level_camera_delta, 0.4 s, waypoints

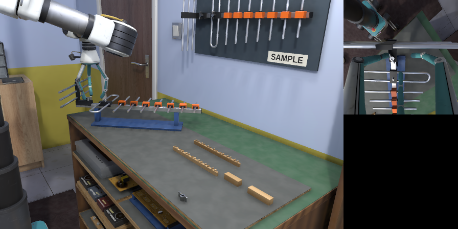R -353 326 1231, 0 100 -1, 59 0 81, 71, tips 0 -43 199, 36 20 200, -36 20 199. Base. Camera 453, 1 32 95, 100 -2 0

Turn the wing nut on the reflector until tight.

R507501526500500500501t500500500i500500500m499500500 B500500500
